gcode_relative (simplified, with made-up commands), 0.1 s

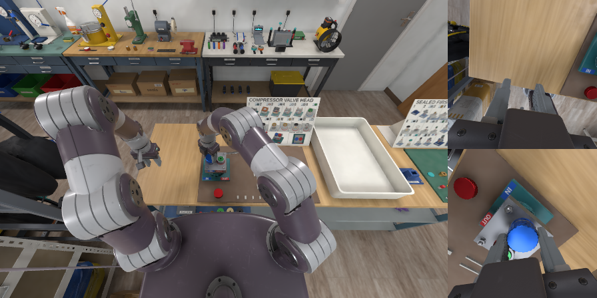R 459 73 154, 0 0 -100, 63 78 0, 48. L 387 320 216, 2 0 -100, 4 -100 0, 37. Base. Head 0 55. Camera 14 3 861, 57 0 -82, 0 -100 0

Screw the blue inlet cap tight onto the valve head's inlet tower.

T1 G91 G1 X0.0 Y0.0 Z0.0 A-0.1 B0.0 C-11.6 S40.8
